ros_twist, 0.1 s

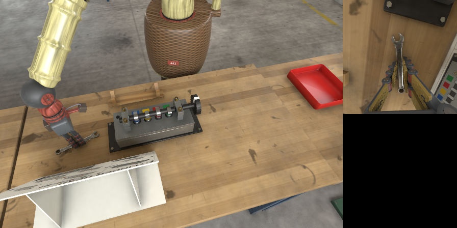R 720 -311 19, 0 0 -100, 79 62 0, 13. Base. Camera 1026 107 705, -57 -8 -82, -14 99 -1

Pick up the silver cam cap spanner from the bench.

twist: {linear: {x: 0.005, y: 0.003, z: 0.077}, angular: {x: 0.00, y: 0.00, z: 0.00}}
gripper: {position: 0.000}
cmd_vel: {linear: {x: 0.000, y: 0.000}, angular: {z: 0.00}}
